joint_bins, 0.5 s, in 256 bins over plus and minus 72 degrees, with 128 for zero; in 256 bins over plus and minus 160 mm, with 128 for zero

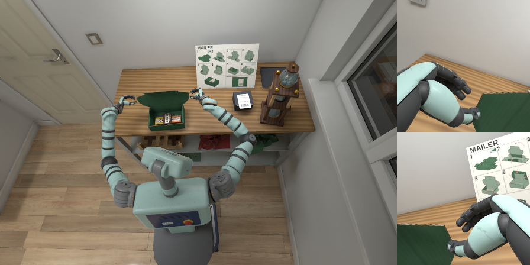R joints 74 54 -37 96 63 -58 117, 701 -111 1020, 35 81 -48, 92 -40 0, 24, tips 12 21 104, 18 58 105, 3 58 105. L joints 58 46 1 88 80 -73 84, 704 256 1021, 34 -82 -47, -92 -39 0, 24, tips 13 -21 104, 18 -57 105, 3 -57 105. Torso joints 146. Base. Camera -102 -179 2001, 47 4 -88, -7 -99 -8

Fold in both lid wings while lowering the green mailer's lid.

128 128 128 128 128 128 128 77 128 128 128 128 128 128 128 128 128 128 128 128 128 128 128 128 76 128 128 128 128 128 128 128 128 128 128 128 128 128
